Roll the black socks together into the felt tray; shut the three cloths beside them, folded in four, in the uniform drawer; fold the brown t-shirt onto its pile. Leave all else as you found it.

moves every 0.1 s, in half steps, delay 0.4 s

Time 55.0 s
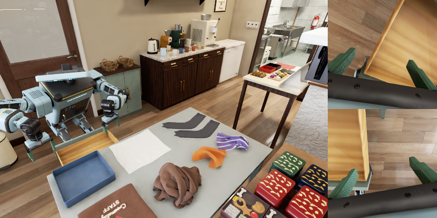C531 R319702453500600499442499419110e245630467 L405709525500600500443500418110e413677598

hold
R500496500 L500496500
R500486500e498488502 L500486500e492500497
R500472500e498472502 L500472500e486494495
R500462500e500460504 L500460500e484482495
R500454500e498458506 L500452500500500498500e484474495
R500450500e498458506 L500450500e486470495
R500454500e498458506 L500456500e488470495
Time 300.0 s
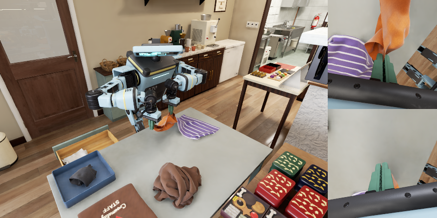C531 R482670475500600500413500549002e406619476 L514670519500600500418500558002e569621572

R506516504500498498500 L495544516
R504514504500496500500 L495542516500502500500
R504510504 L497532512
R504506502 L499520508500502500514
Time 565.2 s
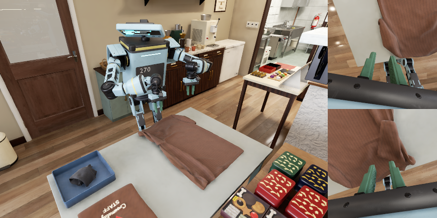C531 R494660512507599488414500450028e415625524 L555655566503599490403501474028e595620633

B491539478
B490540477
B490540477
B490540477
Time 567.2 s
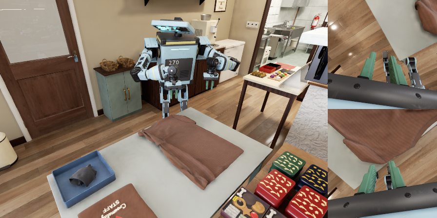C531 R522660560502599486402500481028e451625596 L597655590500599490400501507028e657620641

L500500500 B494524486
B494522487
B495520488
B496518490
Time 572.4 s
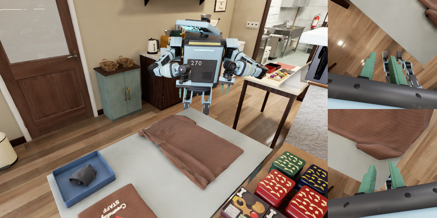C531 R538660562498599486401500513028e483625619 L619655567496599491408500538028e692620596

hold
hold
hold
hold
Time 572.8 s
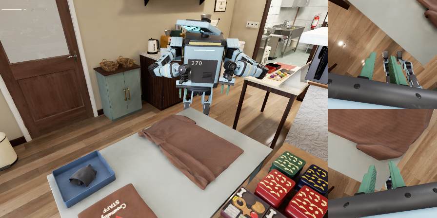C531 R538660561498599486401500514028e483625619 L619655565496599491408500539028e692620594

hold
hold
hold
hold
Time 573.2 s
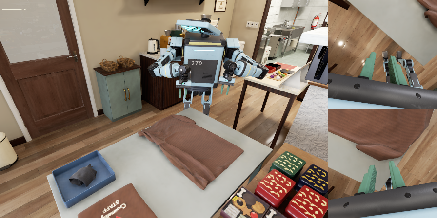C531 R538660561498599486401500514028e483625618 L619655565496599491408500539028e692620594

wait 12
B500502499
B500505496
B500508492
B501512489
B501515486
B501519484
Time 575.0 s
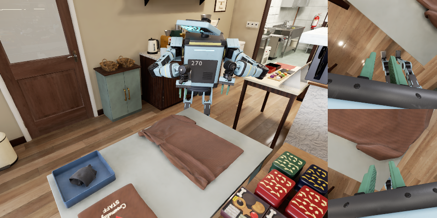C531 R538660561498599486401500514028e483625619 L619655565496599491408500539028e692620594

B501522481
B502524478
B502527476
B502530474
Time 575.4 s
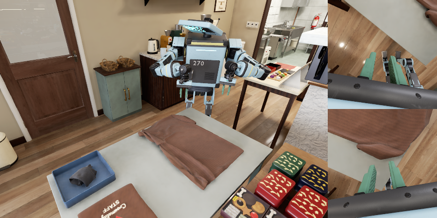C531 R539660562497599486402500518028e486625621 L621655563495599491409500543028e694620590

B502532471
B502533470
B503535469
B503536467
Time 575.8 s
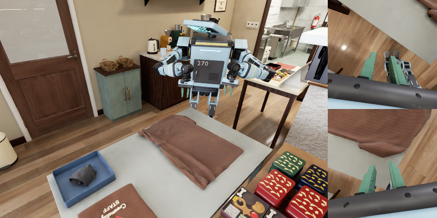C531 R543660564496599486403500524028e494625626 L624655559495599491413500549028e699620581

B503537466
B503538466
B503538466
B502538466
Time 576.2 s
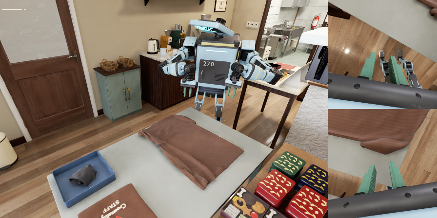C531 R547660566495599487406500534028e504625632 L627655553494599492418500557028e704620568

B502537467
B503536468
B503536468
B502534469
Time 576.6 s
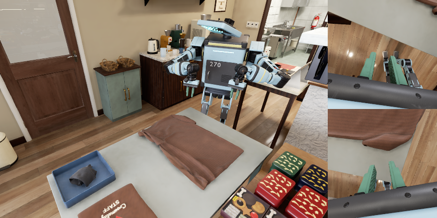C531 R553660567493599487410500545028e519625639 L631655545493599492425500566028e710620549

B502532471
B502530473
B502528475
B502526477
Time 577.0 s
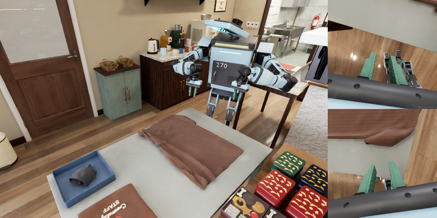C531 R557660568492599488415500552028e529625642 L634655539492599493431500572028e712620538

B502523480
B501520483
B500516485
B500513488
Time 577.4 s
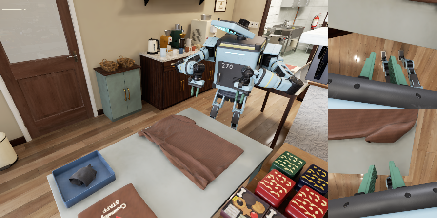C531 R562660568491599489420500560028e541625645 L635655533492599494438500578028e713620523

B501509491
B501506495
hold
B505503498
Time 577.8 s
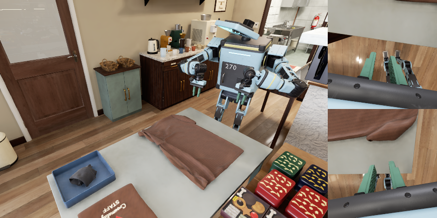C531 R565660568491599489423500563028e548625646 L636655530491599494442500581028e713620516

B515507494
B526512489
B537517485
B546521482
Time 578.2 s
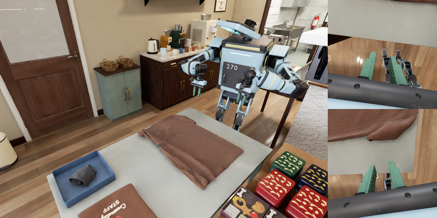C531 R565660568491599489423500564028e549625645 L636654529491599494442500582028e713620514

B552523480
B555525478
B557526477
B557526478
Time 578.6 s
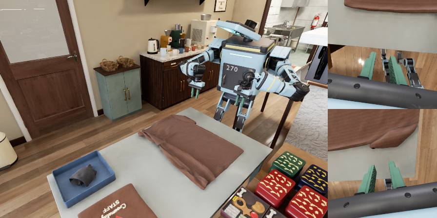C531 R557660556490599490426500567028e545625635 L627655514491599494446500584028e703620496

B554524479
B548521481
B541518483
B532514487
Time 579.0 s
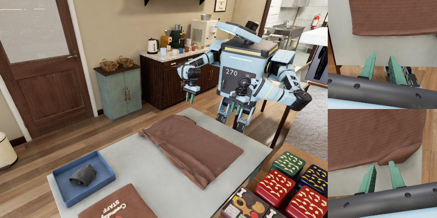C531 R546660540490599490430500572028e539625621 L613655494491599495451500587028e690620475

B521510492
B510505496
hold
hold
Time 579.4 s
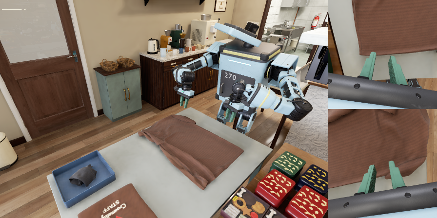C531 R534660526489599491434500576028e532625606 L598655475491599496456500590028e674620451

hold
hold
hold
hold
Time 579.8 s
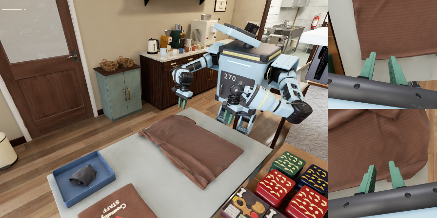C531 R532660524489599491435500576028e530625602 L596655473490599496457500590028e669620445

hold
R494498500500494500500 L493500487500498502500
R486496495502486500500 L486500473498496502503
R481496493502480500500 L479498460498496502500
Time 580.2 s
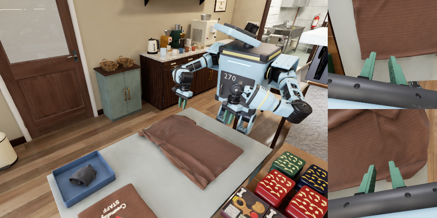C531 R532660523489599491435500576028e530625602 L596655472491599496457500590028e669620445

R477494492502476500500 L475498454498494504500
R473494492502474500500 L472498450498492504500
R473492490504472502500 L468498443498492504500
R471492490504468502500 L467498437496492504500
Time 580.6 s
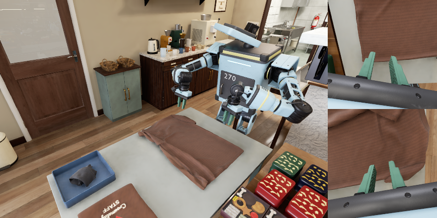C531 R530659523490599491430499571028e529624602 L594655469490599495456500590031e669620445

R467490487502466500500 L465496435496492506500
R467492489504466500500 L463496433496492506500
R465492489504466500500 L463498431496492506500
R465492489504464500500 L463498431496492506500
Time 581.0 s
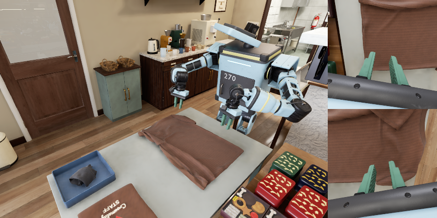C531 R523657520491599492415497552028e529621600 L586654455487599492450500586031e667618445

R465492489504464502500 L463496429496490506500
R467490487502466502500 L463496433496490506500
R469492490502468502500 L465498435496492506500e469482508
R469492492504470502500 L466498439496492506500
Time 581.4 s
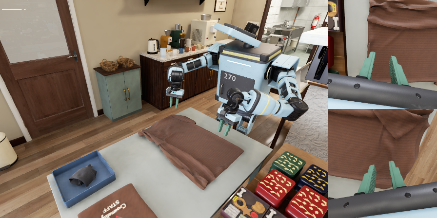C531 R516656518494600493404496528028e529617597 L578653440484598489445501583031e662616446

R471492492504470500500 L470496444496492506500
R475494492502474500500 L472498450498494504500
R479496492502478502500 L475498456498494504503
R482496495502482502500 L481498464
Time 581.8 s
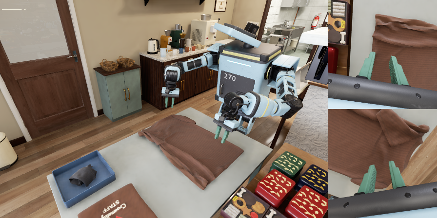C531 R509654516494600494400494506028e529615594 L571653427482597486440500580031e657614448

R486494495502486500500 L484496473498496502500
L491498485498498502500
R498500500500498500500
hold
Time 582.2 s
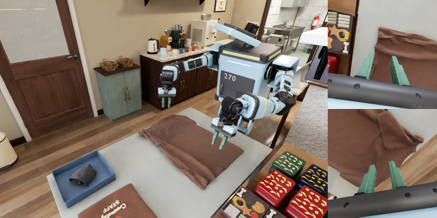C531 R504653514495600495401494486028e530612590 L566652416480597483436500577034e649611451

R500500500
R500502500 L500502500
R500518500e496516500 L500518500500500498500e498520496
R502536500502500498500e488544497 L500538502502500498500e497548488
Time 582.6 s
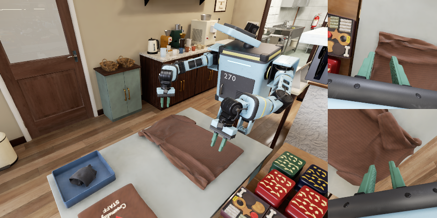C531 R503652514495600496402494482028e530610588 L564652413479596482435500576034e646609452

R502552500504500496500e480572497 L500556502502500496500e500574478
R498552500e476580498 L500554498e502584472
R498550500e478582500 L500550498500500500500e502586478
R500542500e482574501 L500542500e501576482
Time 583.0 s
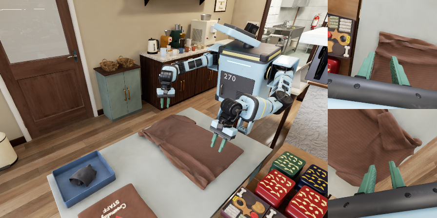C531 R503655514495600496402494482028e530612589 L564655413480596482435500576034e646611452

R502538500e484566499 L500536500e499568484
R500534500e486560497 L500532500e499564486
R498532500e488558497 L500532500500500502500e499562488
R498534500e490558497 L498534498e497560492
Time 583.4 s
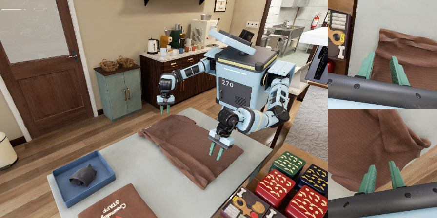C531 R503669514497600497402496482028e525633588 L564669414481597484435500576034e646633447

R500534500e492556497 L500532498e494558494
R500534500498500502500e492556497 L500534500498500500500e494558496
R500532500e494552498 L498530500e494554496
R500532500e496552494 L498532500e494554498
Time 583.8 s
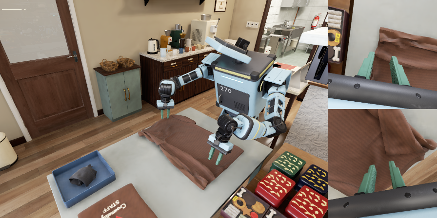C531 R503676514496600497402496482028e522643588 L564676413480597484435500576034e646644444

R498530498e497550492 L500530500500500502500e492554499
R500524498e497546492 L500524500e492552499
R500510500500500502500e499532492 Le490534501
R500500500 L498500500498500500500
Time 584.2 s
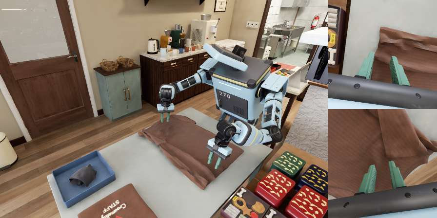C531 R503684514495600496402495482028e521658587 L564684413480596483435500576034e644659443

L498496500
hold
hold
hold
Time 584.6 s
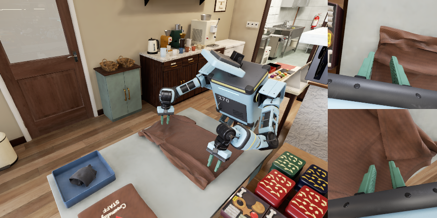C531 R503687514494600496402494482028e520665585 L564687413479596482435500576034e643667443

hold
R500502500 Le513484487
Le522470478
Le522464478
Le522462480
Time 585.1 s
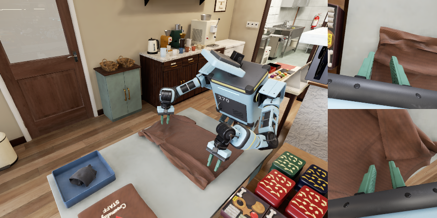C531 R503687514495600496402494482028e520665585 L564687413479596482435500576034e643667443

Le517462481
Le515462483
Le517460485
Le515458487
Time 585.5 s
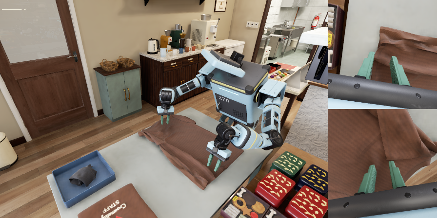C531 R503687514495600496402494482028e520665585 L564687413479596482435501576034e646661440

Le513458489
Le509464493
Le507460492
Le506458494
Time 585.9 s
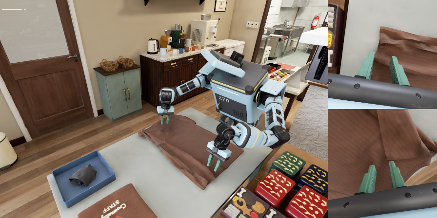C531 R503687514495600496402494482028e520665585 L564687413479596482435501576034e649653436

Le504458496
L500500502e502458498
L502502500e504464498
Le500480500
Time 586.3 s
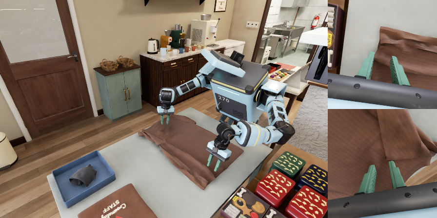C531 R503687514495600496402494482028e520665585 L564687413479596482435501576034e651641433

hold
hold
hold
hold
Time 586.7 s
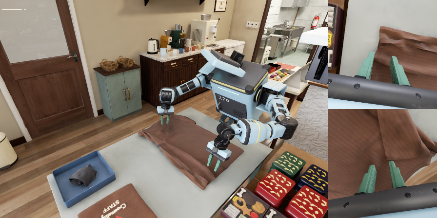C531 R503687514495600496402494482028e520665585 L564687413479596482435500576034e652635433

hold
Re487484511
Re478466520
Re480458521
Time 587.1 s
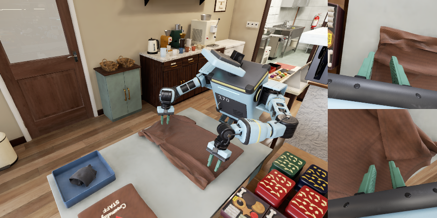C531 R503687514495600496402494482028e520665585 L564687413479596482435500576034e652634433

Re485458519
Re485456517
Re487456517
Re489454513
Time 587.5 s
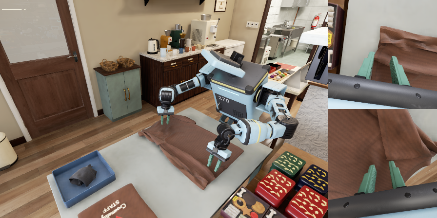C531 R503687514494600496402494482028e517659588 L564687413479596482435500576034e652634433

Re491456511
Re491452509
Re493452510
Re496452506 L500500500
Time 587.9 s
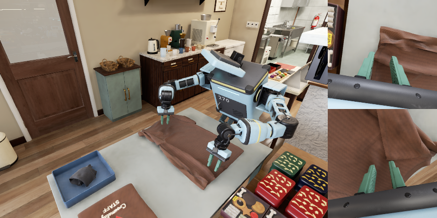C531 R503687514494600496402494482028e514649591 L564687413479596482435500576034e652634433

Re498456502
hold
hold
hold
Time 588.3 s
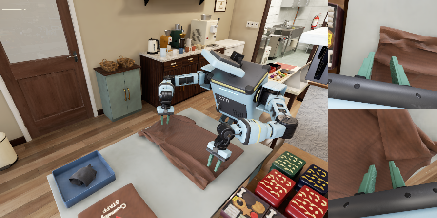C531 R503687514494600496402494482028e513638593 L564687413479596482435500576034e652635433

R496510498500500498500 L491512491502500498500
R492522495 L483526481504500496500
R488532493502500496500 L476536474504500494500
R488536493504500494500 L470540470504500494500e444512522
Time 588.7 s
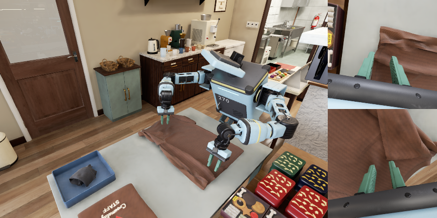C531 R503687514495600496402494482028e513635593 L564687413479596482435500576034e652635433

R488538493504500494500 L468544468506500494500
R488538493502500496500 L472544470504500494500
R490536495e503510484 L478542476504500494500
R492532497502500498500 L483536483
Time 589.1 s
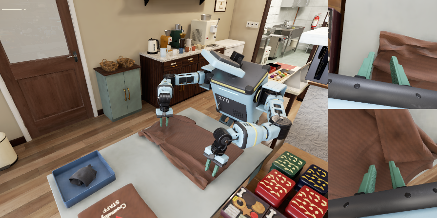C531 R501693513498600498402497482028e513639590 L559694408483597486435500576034e643638437

R496528498 L489528489
R502526500 L494526494
R500520500 L496522496
R500520500 L496522498
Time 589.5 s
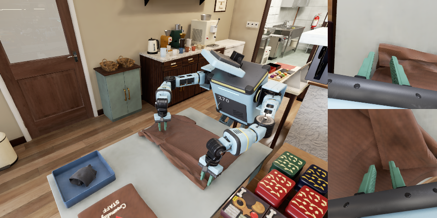C531 R498701512500600500402500482028e514641587 L554703403486599489435499576034e629642444

R500520500 L496520498
R500518500 L498518498
R500514500 L498514500
R500510500 L500510500
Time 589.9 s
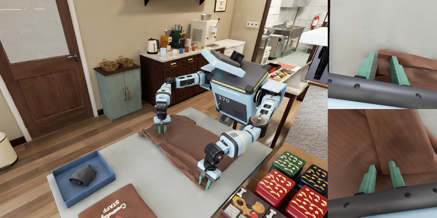C531 R498706512501600500402501482028e515644587 L553708401486598489435500576034e626645447

L500512500
hold
hold
hold
